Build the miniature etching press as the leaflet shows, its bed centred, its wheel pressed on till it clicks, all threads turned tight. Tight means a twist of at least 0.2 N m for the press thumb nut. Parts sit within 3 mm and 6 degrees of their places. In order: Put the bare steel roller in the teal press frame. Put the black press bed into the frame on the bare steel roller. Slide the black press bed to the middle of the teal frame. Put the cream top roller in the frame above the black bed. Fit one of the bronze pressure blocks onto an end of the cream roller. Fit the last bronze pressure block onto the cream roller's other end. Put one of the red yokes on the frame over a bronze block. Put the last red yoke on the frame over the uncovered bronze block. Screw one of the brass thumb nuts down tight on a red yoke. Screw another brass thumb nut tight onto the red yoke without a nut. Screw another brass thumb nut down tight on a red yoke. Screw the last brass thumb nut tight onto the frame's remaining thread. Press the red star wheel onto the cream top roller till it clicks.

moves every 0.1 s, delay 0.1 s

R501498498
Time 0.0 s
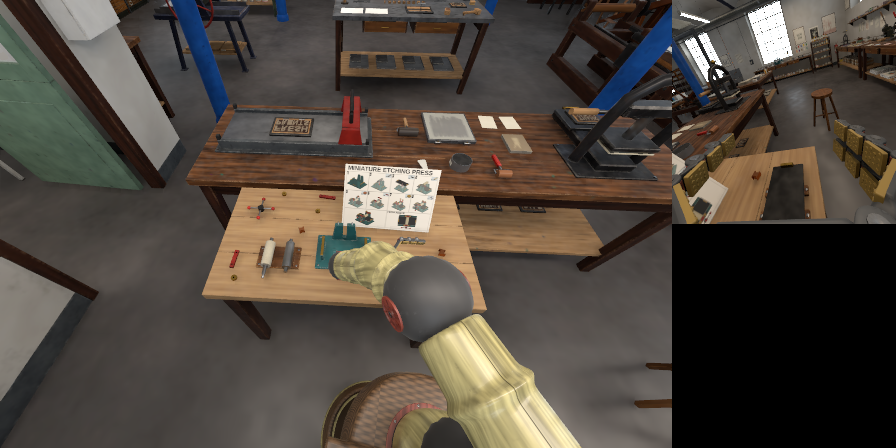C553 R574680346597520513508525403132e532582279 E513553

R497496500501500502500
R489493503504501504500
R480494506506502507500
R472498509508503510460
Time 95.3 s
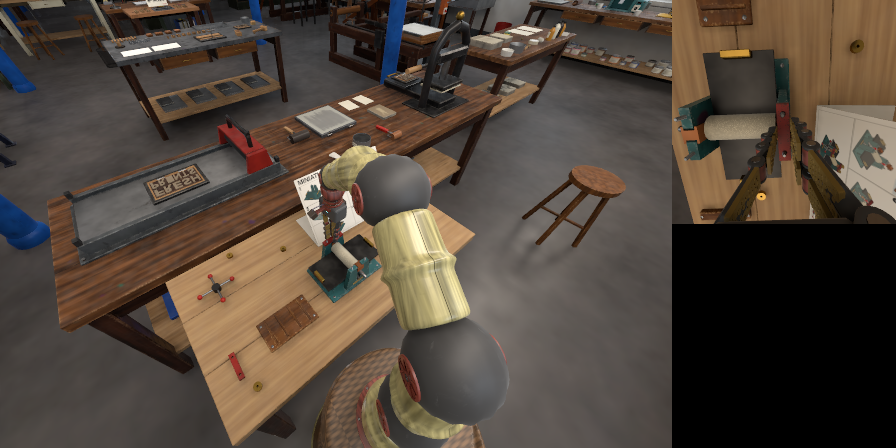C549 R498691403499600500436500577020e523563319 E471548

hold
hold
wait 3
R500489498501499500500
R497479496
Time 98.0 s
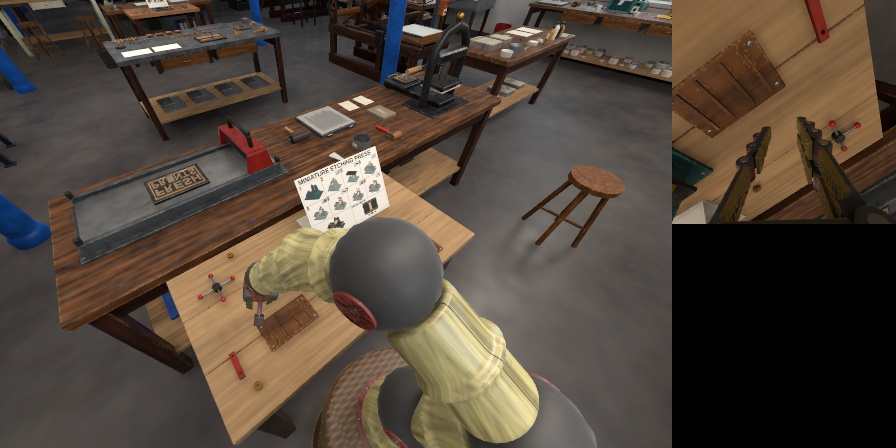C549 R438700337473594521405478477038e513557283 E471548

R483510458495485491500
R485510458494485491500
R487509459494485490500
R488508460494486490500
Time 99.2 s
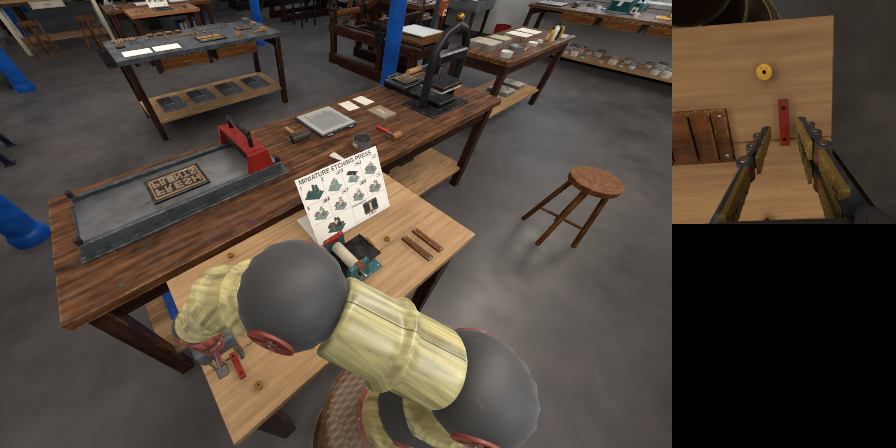C549 R426709301499600500421499439038e494562280 E471548

hold
R500506500
R499514500500500499500
R500520500
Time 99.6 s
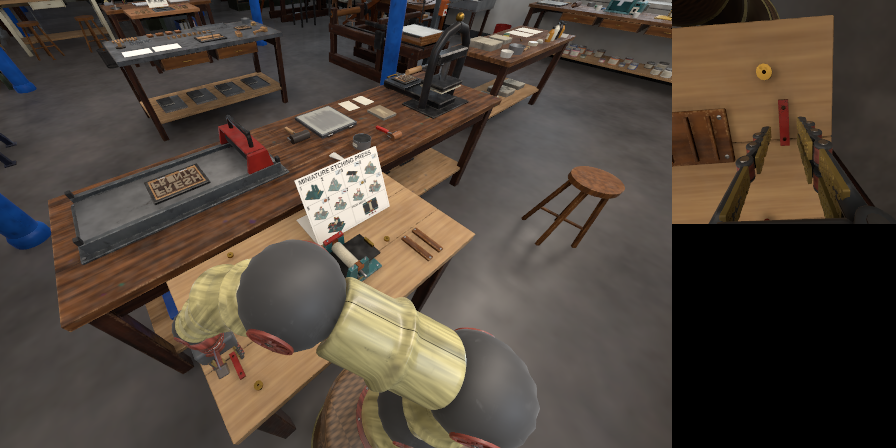C548 R426712301500600500421500439038e490564281 E471548

R500520500
R502517499
R502511500
R502505500
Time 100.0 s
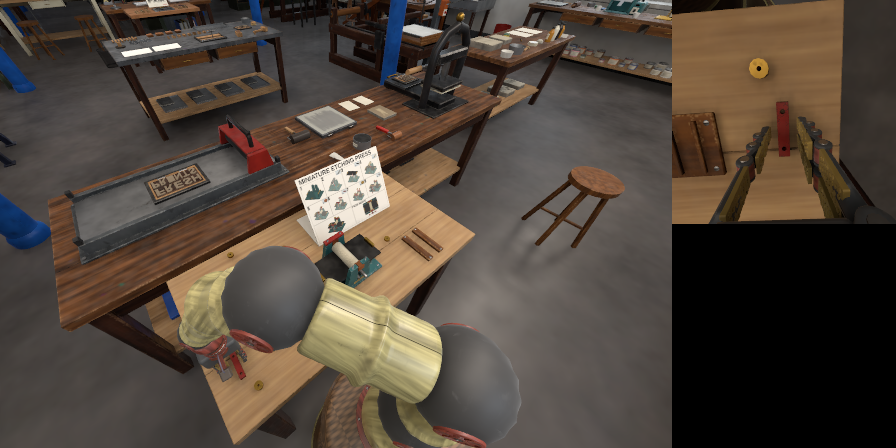C549 R426720301501600500421500439038e487568282 E471548

hold
R501498499
hold
R501498500500500500462
hold
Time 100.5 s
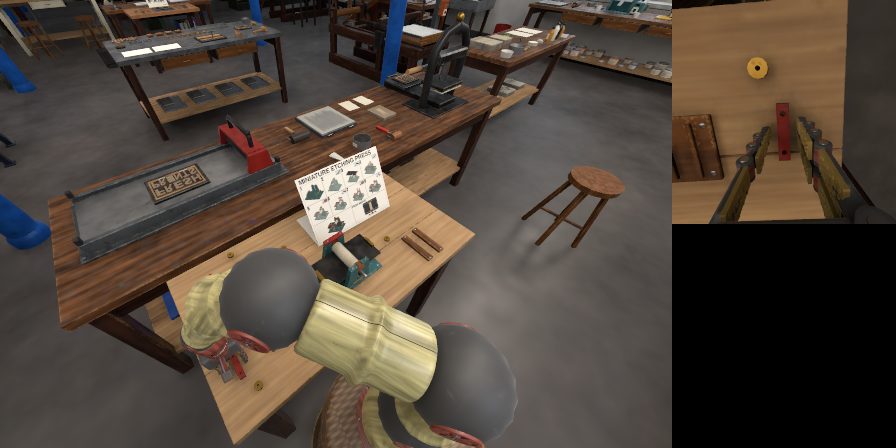C549 R426721301500600500421500439038e486569282 E471548

hold
hold
hold
hold
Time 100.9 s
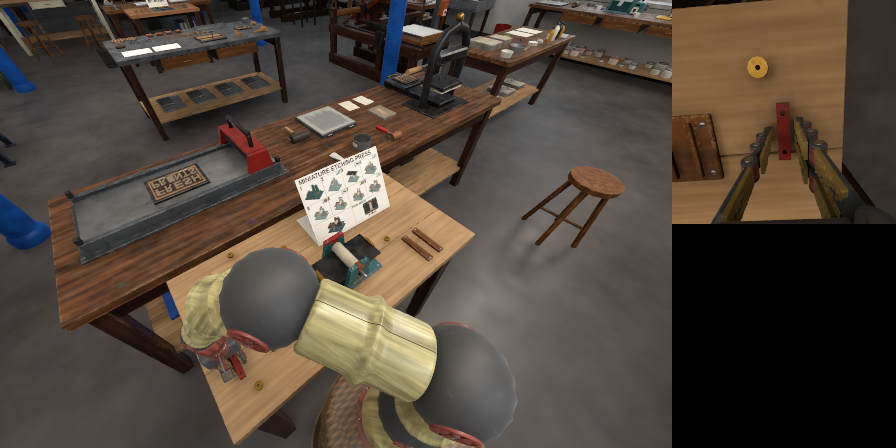C549 R426721301500600500421500439022e486569282 E471548

hold
hold
hold
hold
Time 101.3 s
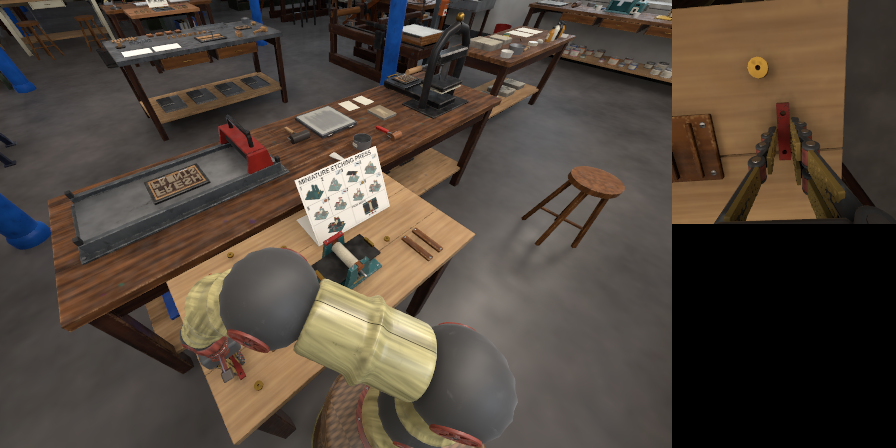C549 R426721301500600500421500439017e486569282 E471548

hold
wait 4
R502498500
hold
hold
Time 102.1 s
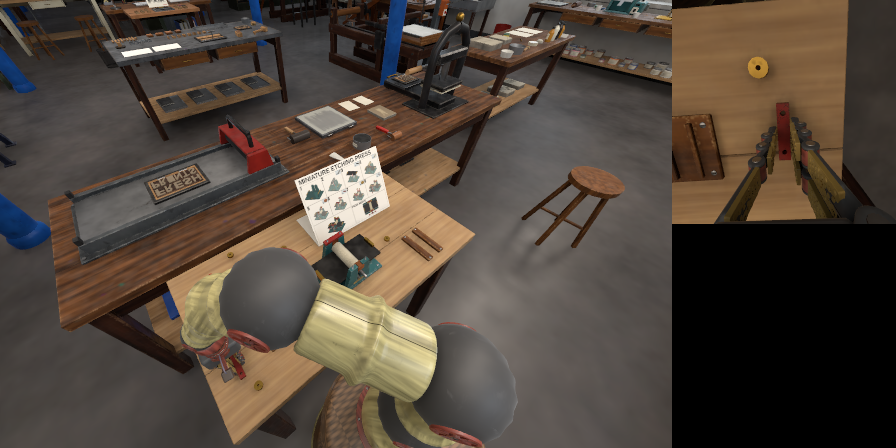C549 R426721301500600500421500439017e486569282 E471548

hold
R504489502500501500500
R508480505500503500500
R517474512500508500500
R528474520500512500500
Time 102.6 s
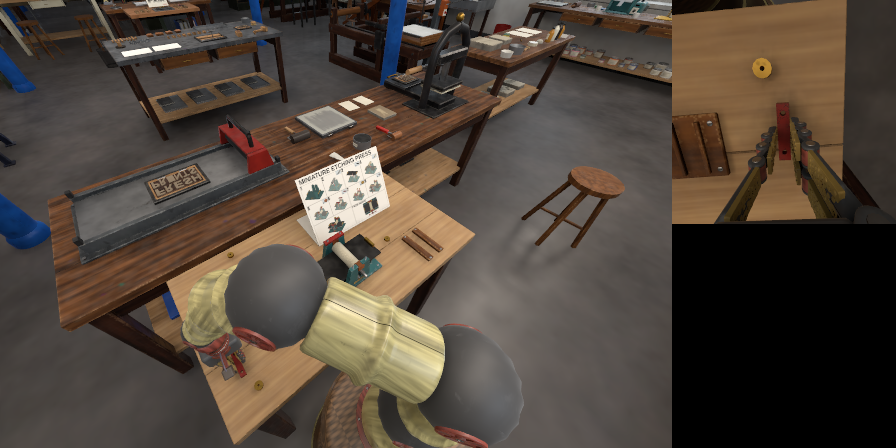C549 R428716303500600500419500441017e492564282 E471548

R535477526500515500500
R540481529500517499500
R542483530500519499500
R541482531501519499500
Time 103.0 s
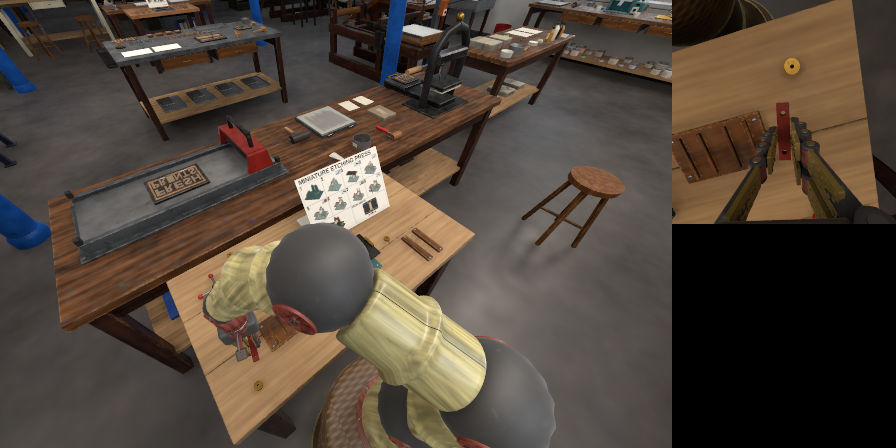C549 R443707315499600499407499462017e505557284 E471548

R541482531501518499500
R542482531501518499500
R542482531501519499500
R542482530501519499500
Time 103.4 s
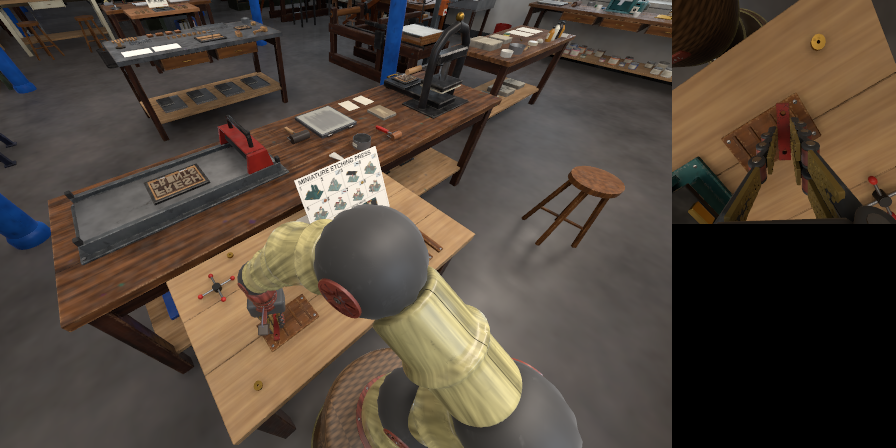C549 R460700329499600499401499489017e516553285 E471548

R542482530500518498500
R541483531500518498500
R541483531501519499500
R542482532501519499500
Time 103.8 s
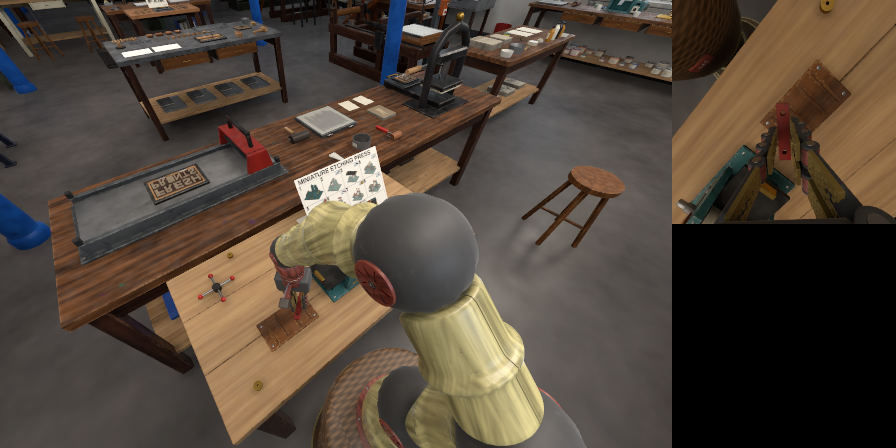C549 R477693342499600499401499517017e524549284 E471548

R542482531501518499500
R542482531501518499500
R542483532500519499500
R542484532500519498500
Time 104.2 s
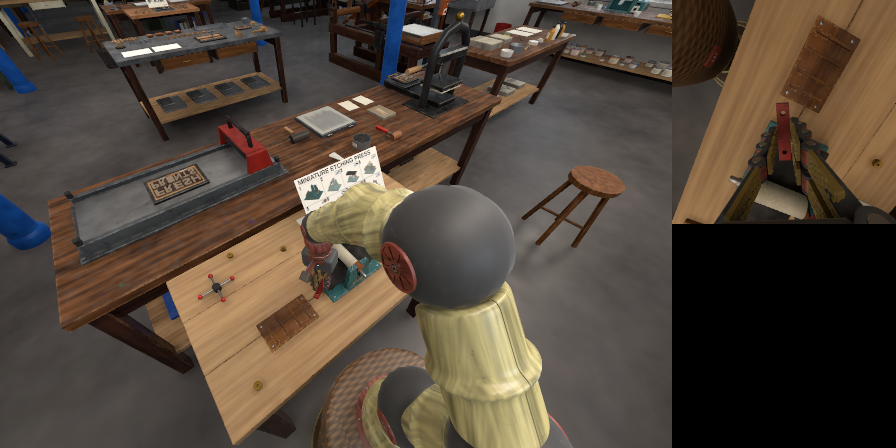C549 R495686356498600500410499543017e529547285 E471548

R542488532500518498500
R541492531501518499500
R539498528501517499500
R534501525501515499500
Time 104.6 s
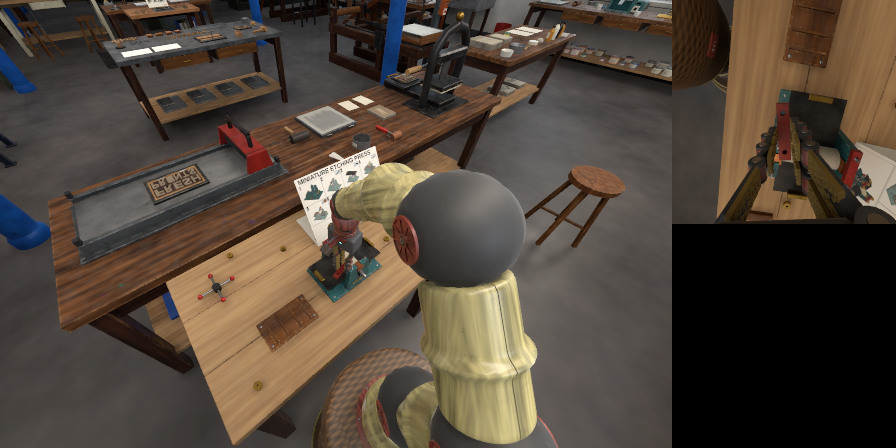C549 R512682369499600500425499566017e532548291 E471548

R526504519501511499500
R517505512501508499500
R508503506
hold
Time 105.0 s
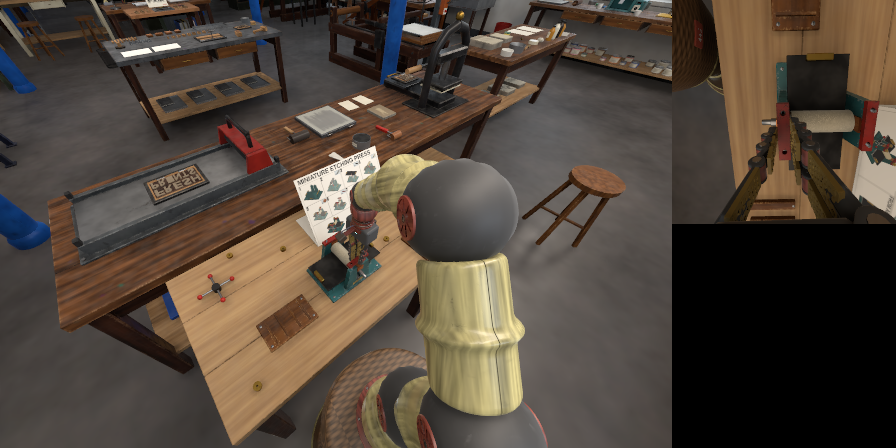C549 R521684376499600500436500577017e533549296 E471548

hold
hold
hold
R501499499
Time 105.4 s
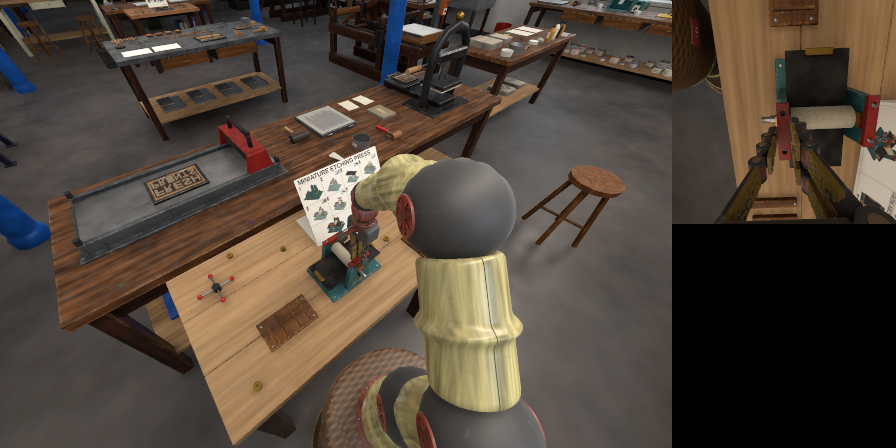C549 R521684377500600501436499577017e533549296 E471548

hold
R500499498
hold
hold
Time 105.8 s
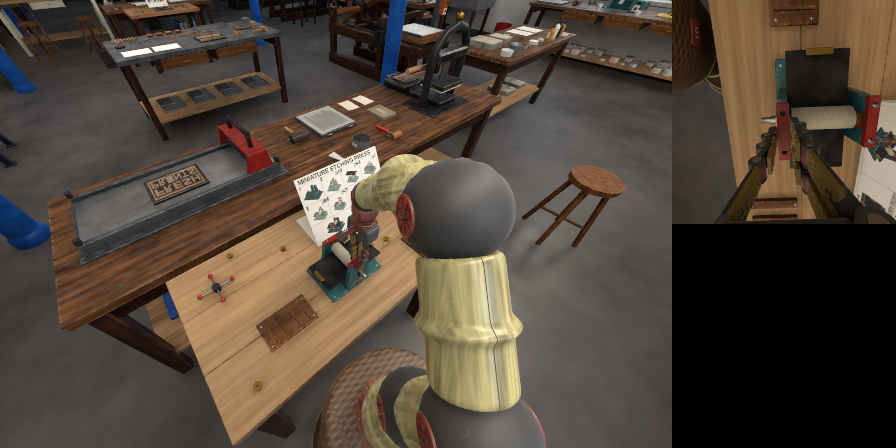C549 R521685376500600500436500577017e533549296 E471548

hold
R501499499
R501502498
R500503498500501500500
R500503498
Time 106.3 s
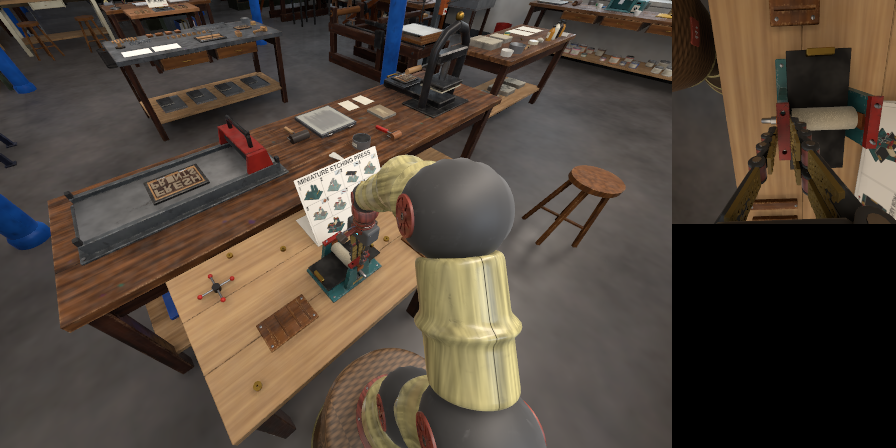C549 R521686376500600500436500577017e533550297 E471548

R500503499
R501504499
R501504499
R500504499
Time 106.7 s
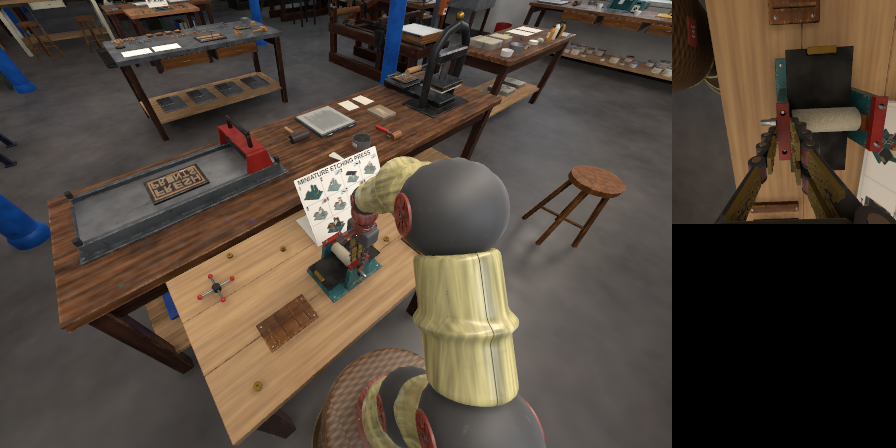C549 R521688376500600500437500577017e533550298 E471548

R500504499
R500504499
R501502499
hold
